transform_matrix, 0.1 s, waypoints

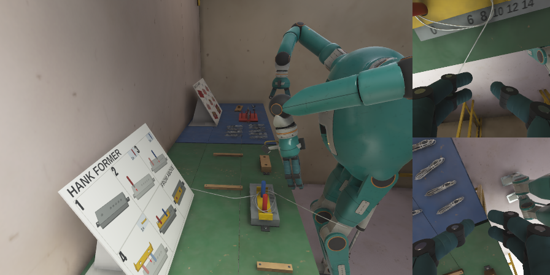R 299 -222 190, 0 0 -100, -94 34 0, 16, tips 0 -17 145, 12 16 147, -12 16 147. L 323 441 101, -25 9 -96, -29 -96 -1, 22, tips 0 20 146, 12 -19 147, -12 -19 146. Base. Camera 488 1162 494, 14 -93 -33, -99 -14 -3
right matrix: -0.343 -0.939 0.000 0.299 -0.939 0.343 0.005 -0.222 -0.004 0.002 -1.000 0.190; gripper: 0.016; thumb: 0.000 -0.017 0.145; index: 0.012 0.016 0.147; middle: -0.012 0.016 0.147
left matrix: 0.924 -0.290 -0.249 0.323 -0.277 -0.957 0.088 0.441 -0.263 -0.012 -0.965 0.101; gripper: 0.022; thumb: 0.000 0.020 0.146; index: 0.012 -0.019 0.147; middle: -0.012 -0.019 0.146
base: 0.000 0.000 0.000

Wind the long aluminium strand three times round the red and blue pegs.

right matrix: -0.343 -0.939 -0.001 0.300 -0.939 0.343 0.005 -0.222 -0.004 0.002 -1.000 0.190; gripper: 0.017; index: 0.012 0.017 0.147; middle: -0.012 0.016 0.146
left matrix: 0.944 -0.279 -0.175 0.338 -0.272 -0.960 0.060 0.415 -0.185 -0.009 -0.983 0.144; thumb: 0.000 0.021 0.146; middle: -0.012 -0.019 0.147
